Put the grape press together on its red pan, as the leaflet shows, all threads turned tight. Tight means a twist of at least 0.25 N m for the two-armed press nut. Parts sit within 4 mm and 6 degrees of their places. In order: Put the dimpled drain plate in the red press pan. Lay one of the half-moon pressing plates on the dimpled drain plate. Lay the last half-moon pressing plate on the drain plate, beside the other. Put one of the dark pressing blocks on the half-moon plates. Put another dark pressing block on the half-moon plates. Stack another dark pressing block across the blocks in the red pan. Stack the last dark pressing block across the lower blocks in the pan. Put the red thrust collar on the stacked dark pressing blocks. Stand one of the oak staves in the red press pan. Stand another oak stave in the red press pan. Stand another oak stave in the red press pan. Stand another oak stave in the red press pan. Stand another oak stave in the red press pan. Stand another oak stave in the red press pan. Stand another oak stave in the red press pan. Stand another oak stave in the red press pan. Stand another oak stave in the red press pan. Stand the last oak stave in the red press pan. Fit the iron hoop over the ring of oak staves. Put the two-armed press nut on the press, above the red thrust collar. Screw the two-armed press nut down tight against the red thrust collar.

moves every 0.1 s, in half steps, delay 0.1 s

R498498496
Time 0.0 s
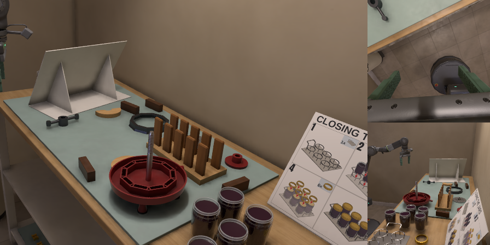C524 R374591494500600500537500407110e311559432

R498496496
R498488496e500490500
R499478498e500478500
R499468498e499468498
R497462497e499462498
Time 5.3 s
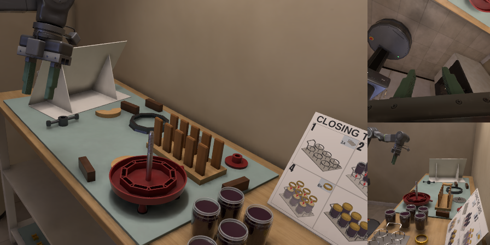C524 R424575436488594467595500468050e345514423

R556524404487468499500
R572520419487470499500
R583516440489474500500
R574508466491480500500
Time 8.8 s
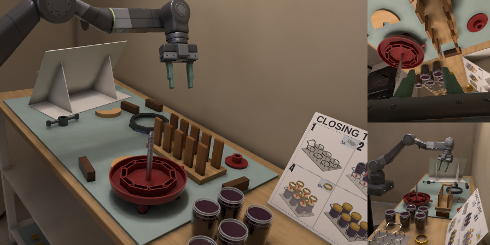C524 R510582502517587453594500535050e421527484

B538500520
B530500516
B522500512
B513500507
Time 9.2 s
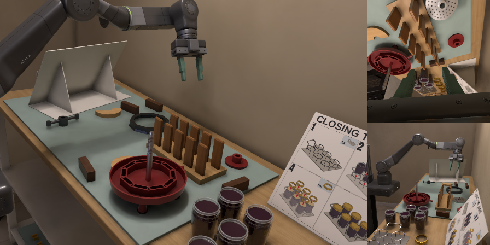C524 R519582523520587454591500541050e430526499

hold
hold
R500518500 B500500500
R507544506
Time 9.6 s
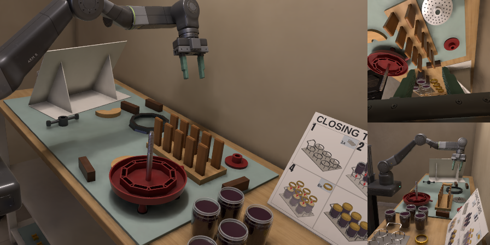C524 R520582527521587455591500542050e432526502

R514572512
R516588513
R516598511
R516600511
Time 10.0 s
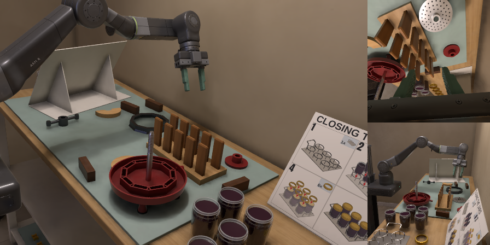C524 R522596529521587455591500542050e435533505

R516600513
R514600513
R513598510
R510592509
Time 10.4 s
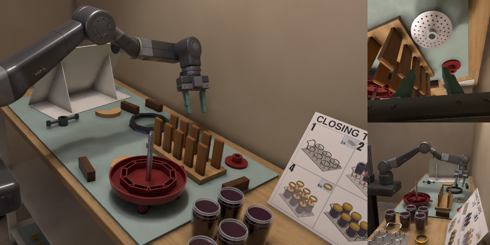C524 R526618532521587454591501542050e440545509

R507572506
R503548501
R500522500
hold
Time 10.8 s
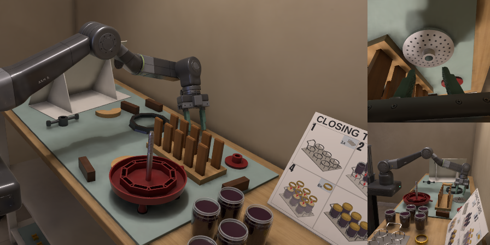C524 R528634534521587454591500542050e443556512

hold
hold
hold
R500512500
R500526500502498499500
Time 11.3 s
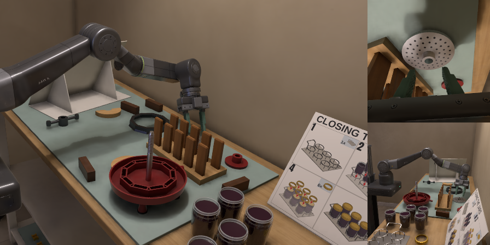C524 R528635534521587455591500542050e443556512

R500530500
R499524498
R497520499
R497514499
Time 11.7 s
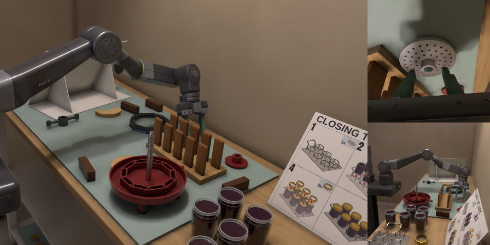C524 R529641534521587455590500543050e444559513

R497506499
R499502498
hold
R499498498500500500467
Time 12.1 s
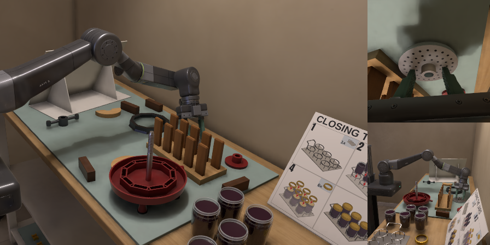C524 R528643534521587455590500543050e444560513

hold
hold
hold
hold
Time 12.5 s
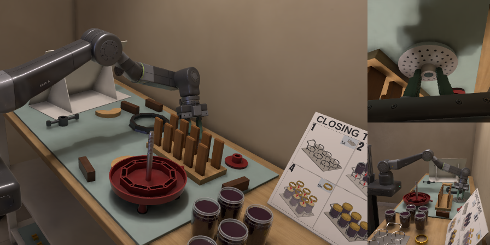C524 R529643534521587455590500543028e444560513

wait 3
R497490499
R497480499
R497466499
R499454498
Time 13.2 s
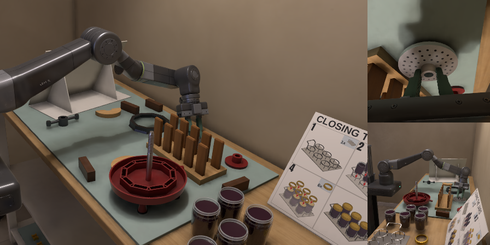C524 R528641534521587455590500543027e444559513

R499432498
R498412496500502500500
R494398492500504500500
R491394484499504498500
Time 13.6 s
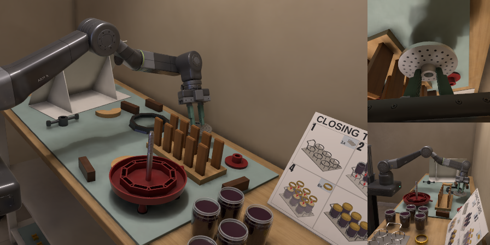C524 R528626534521587455591500542027e442553511

R484400468499504498500
R475410448500504500500
R468428427500504500500
R461446415500506500500
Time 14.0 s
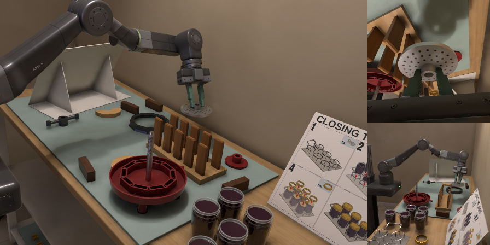C524 R525606526520587455592499540027e438537505

R458464407500506500500
R456474404500506500500
R455480402498506501500
R455480402
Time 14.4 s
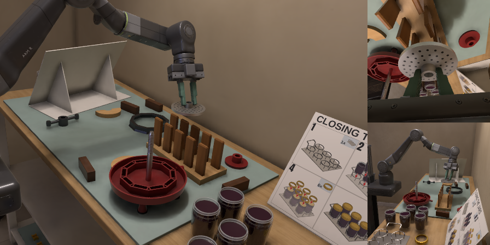C524 R516599506519587454593499536027e430517492

R453482402500504500500
R453480402500506500500
R455480402500506500500
R456480404500506500500
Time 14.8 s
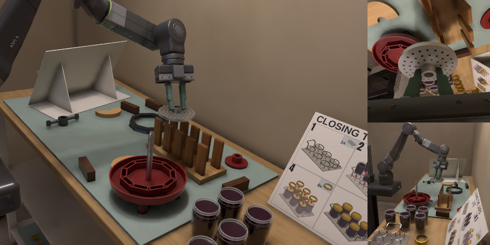C524 R507596487517587453594499533027e422504480

R457480405
R459482411498504501500
R468486431
R478490453
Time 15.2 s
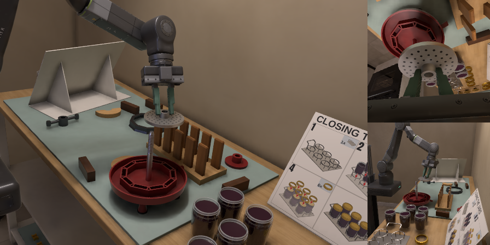C524 R497592465515587453596499529027e414496468

R488494477
hold
hold
hold
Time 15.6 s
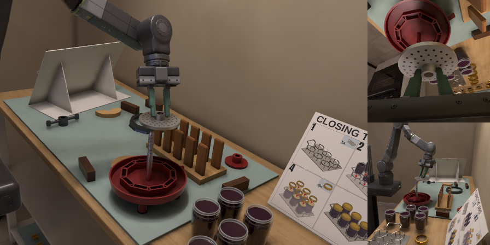C524 R496591461515587452596499529027e412494465

R487496480
R479498461
R478498455
R484502463501500502500
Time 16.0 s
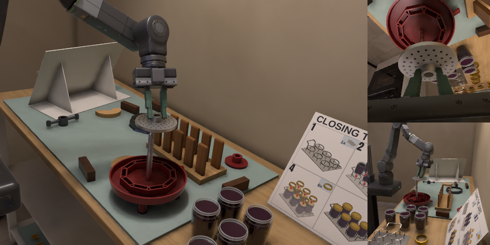C524 R493591455515587452596499529027e410492463

R488510477
R492518486
R495526493
R497532497
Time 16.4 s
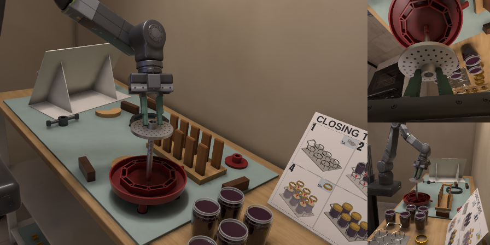C524 R491594451514587453596500529027e409492460

R498542501
R496552502
R496572502
R497588499
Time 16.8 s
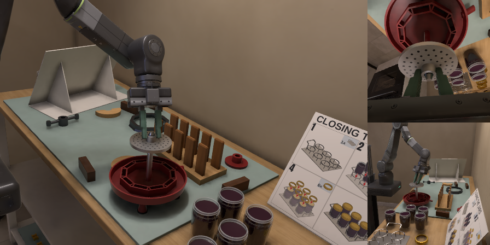C524 R491605451514587453596500529027e414494462

R497594499
R496590500
R498574501
R497554499
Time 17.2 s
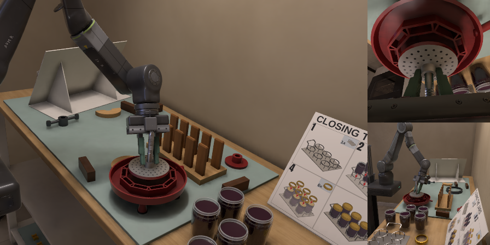C524 R491623451514587452596500529027e425502467

R497534499
R497522499502500499518
hold
hold
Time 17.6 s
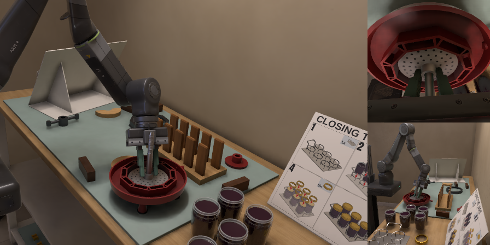C524 R491632451515587453596500529027e431506469

hold
hold
hold
hold
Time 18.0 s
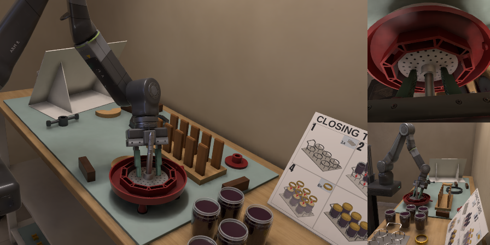C524 R491632451514587453596500529045e431507469

hold
R497490499
R495480504
R487468516505498502500
R478462534512494503500
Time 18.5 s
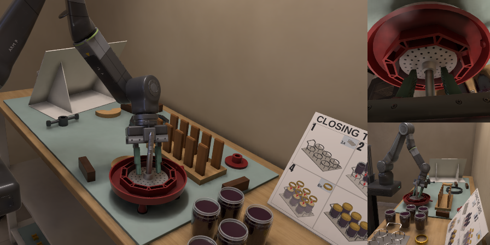C524 R491631451514587453596500529045e430505469

R467468554520490506500
R457480571526488510540
R453490577529486511540
R454498574530486513540
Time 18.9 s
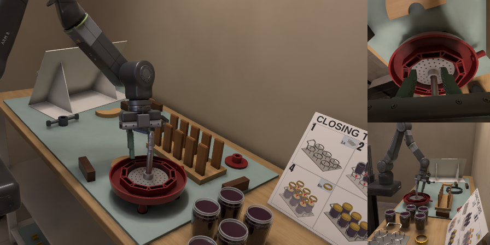C524 R484624464512594469593500537045e420499469

R454508574530486513540
R455516572528486514534
R457536567526488515500
R465554554523490514500
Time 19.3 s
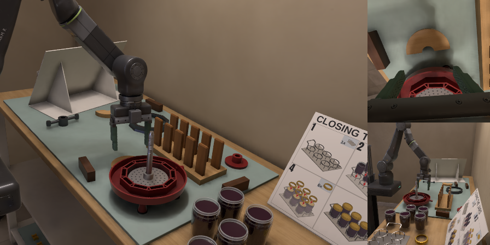C524 R474627480505599490589500546101e415497470

R478554534515492509500
R490542513
R494522502503500501500
R497506499
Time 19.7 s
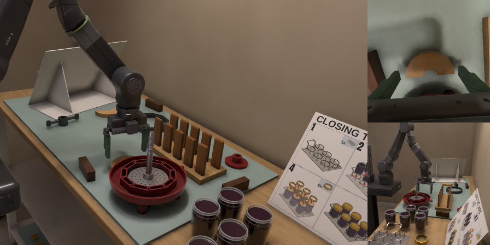C524 R470637486500600499586501550110e420501474

hold
hold
R497514503
R497528508
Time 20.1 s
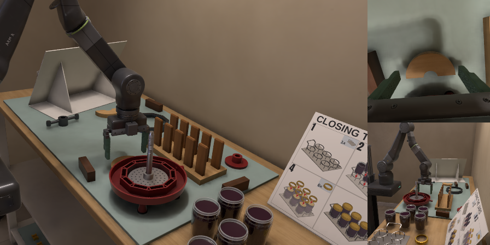C524 R470638486500600500587500550110e421501475

R496530506
R498524501502498499500
R499516494
R504506489
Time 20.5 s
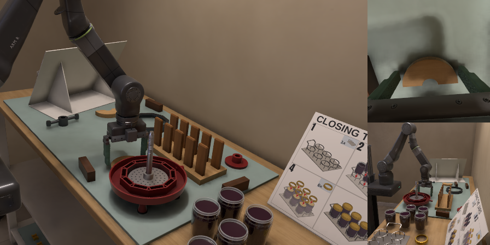C524 R470644487500600500586500551110e424505478

R503500492
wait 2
R498500501500500500492
hold
R499498498
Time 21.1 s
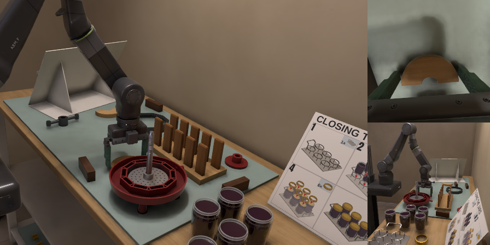C524 R471645486500600500586500551110e426506477

hold
hold
hold
R498498501500500500490
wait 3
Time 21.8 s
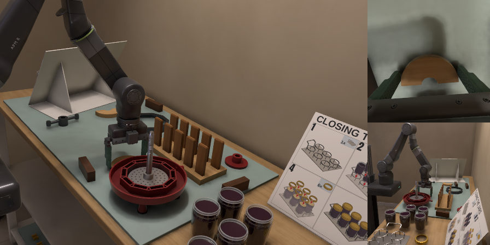C524 R471645486500600500586500551107e426506477

R497492499
R497482499
R497468499
R501454497500504500500
R513436494497518499500
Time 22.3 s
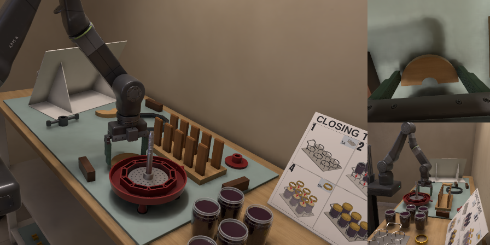C524 R471641486500600500586500551107e423503476

R529424487497538497500
R554430479495558498500
R578446468493572499500
R589466464491578500500
